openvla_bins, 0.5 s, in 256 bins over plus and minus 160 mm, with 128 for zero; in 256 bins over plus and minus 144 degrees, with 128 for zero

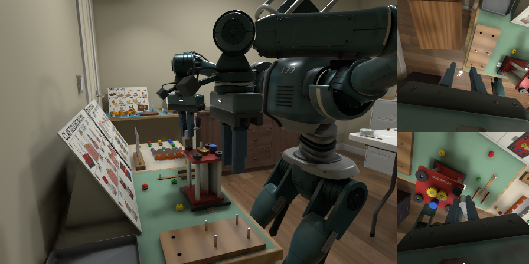R -35 2 790, 4 97 26, -83 -11 54, 16. L 60 52 434, 2 98 22, -28 -20 94, 33. Base. Camera 372, -1 -98 -22

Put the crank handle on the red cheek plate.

154 125 104 128 95 120 1 128 128 128 128 128 128 77 128 128 128
